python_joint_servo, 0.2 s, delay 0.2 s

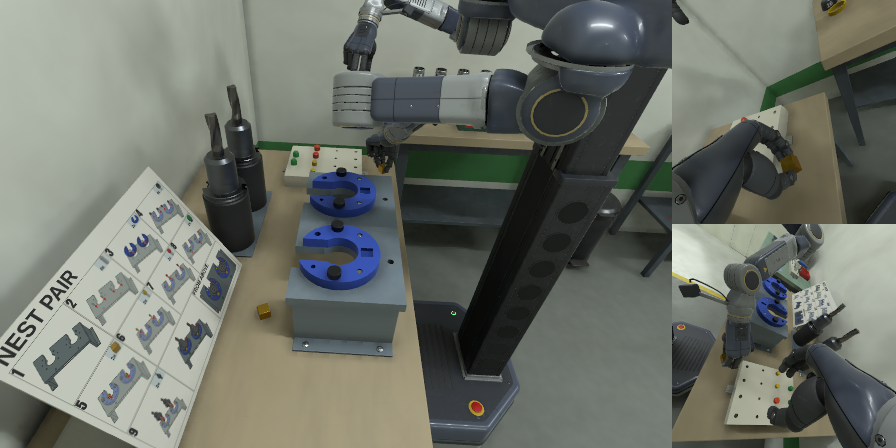R joints 96 80 -73 100 117 -92 -62, 340 -364 291, 0 0 -100, 35 94 0, 52, tips 14 13 124, 23 80 125, 6 80 125, -10 40 66, -22 40 59. L joints -23 78 -114 87 38 -49 76, 263 -240 80, 0 0 -100, -46 89 0, 18, tips 16 -30 124, 24 -62 125, 8 -63 125, -10 -42 56, -22 -41 51. Torso joints 623. Base. Camera 379 738 656, 1 -77 -64, -100 -5 3
right.servo_j([1.680, 1.391, -1.280, 1.753, 2.035, -1.607, -1.085])
right.gripper.move(0.052)
right.move_thumb(0.014, 0.013, 0.124)
right.move_index(0.023, 0.080, 0.125)
right.move_middle(0.006, 0.080, 0.125)
right.move_ring(-0.010, 0.040, 0.066)
right.move_little(-0.022, 0.040, 0.059)
left.servo_j([-0.407, 1.360, -1.997, 1.518, 0.662, -0.848, 1.324])
left.gripper.move(0.018)
left.move_thumb(0.016, -0.030, 0.124)
left.move_index(0.024, -0.062, 0.125)
left.move_middle(0.008, -0.063, 0.125)
left.move_ring(-0.010, -0.042, 0.056)
left.move_little(-0.022, -0.041, 0.051)
torso.move(0.623)
base.move(0.000, 0.000, 0.000)

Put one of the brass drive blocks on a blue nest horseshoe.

right.servo_j([1.679, 1.389, -1.276, 1.754, 2.034, -1.610, -1.082])
right.move_little(-0.021, 0.040, 0.060)
left.servo_j([-0.219, 1.614, -1.937, 1.755, 0.938, -0.781, 1.073])
left.gripper.move(0.003)
left.move_thumb(0.020, -0.066, 0.107)
left.move_index(0.020, -0.043, 0.117)
left.move_middle(0.005, -0.045, 0.117)
left.move_ring(-0.011, -0.042, 0.056)
left.move_little(-0.021, -0.041, 0.051)
